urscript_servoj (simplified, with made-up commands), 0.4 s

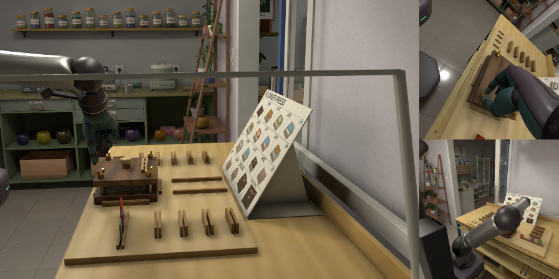R joints 79 46 84 93 -15 78 -82, 443 -97 134, -1 -10 -100, 6 99 -10, 0, tips 15 35 122, 16 58 124, 7 43 73, -10 40 65, -22 39 59. Torso joints 635. Base. Camera 616 -1172 427, 10 97 -23, 99 -11 -1
servoj([1.3738, 0.8093, 1.4698, 1.6289, -0.2653, 1.3585, -1.4314])
rq_move(254)
set_thumb([0.015, 0.035, 0.122])
set_index([0.016, 0.058, 0.124])
set_middle([0.007, 0.043, 0.073])
set_ring([-0.010, 0.040, 0.065])
set_little([-0.022, 0.039, 0.059])
set_torso([0.635])
set_base([0.000, 0.000, 0.0000])

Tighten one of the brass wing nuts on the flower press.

servoj([1.1526, 0.9871, 1.4497, 1.4534, -0.3495, 1.6723, -1.7694])
rq_move(228)
set_thumb([0.015, 0.029, 0.124])
set_index([0.015, 0.065, 0.125])
set_middle([0.007, 0.043, 0.075])
set_little([-0.021, 0.039, 0.060])
set_base([0.000, 0.000, 0.0001])
